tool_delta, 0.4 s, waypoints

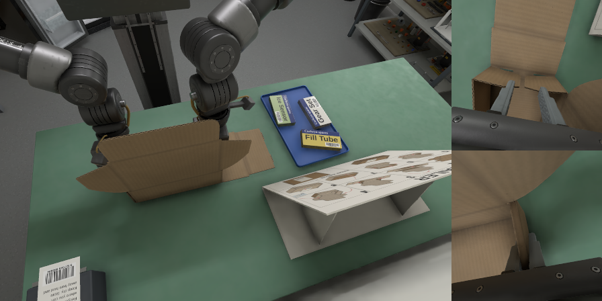R -220 596 246, 11 90 -41, -97 0 -26, 8. L -8 546 321, 0 100 -3, 22 -3 -98, 42. Base. Camera 629, 4 87 49, 100 -4 0

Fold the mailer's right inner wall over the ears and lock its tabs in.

R498502506488500496515 L503498515504501500501 B500500500
